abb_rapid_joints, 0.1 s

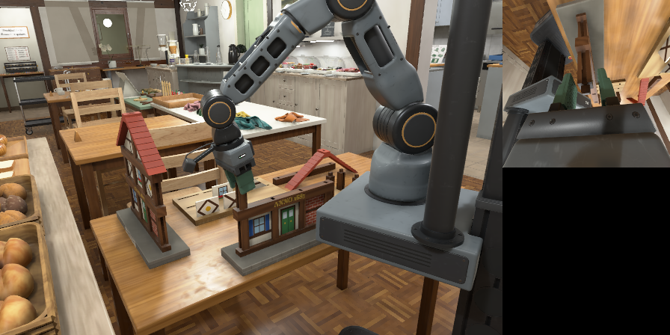R joints -44 23 111 -7 59 -21, 346 250 210, -9 -24 -97, 94 -34 0, 36. Torso joints 515. Base. Camera -157 840 521, 59 -74 -33, -79 -61 -4
MoveAbsJ [-44.2,23.4,111.2,-7.2,59.2,-21.2], vmax, fine, tool0;
g_MoveTo 36.5;
Set_torso [515.3];
Set_base [0.0,0.0,0.0];

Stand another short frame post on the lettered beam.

MoveAbsJ [-44.3,22.2,110.9,-7.1,60.6,-21.4], vmax, fine, tool0;
Set_base [0.2,0.0,0.0];
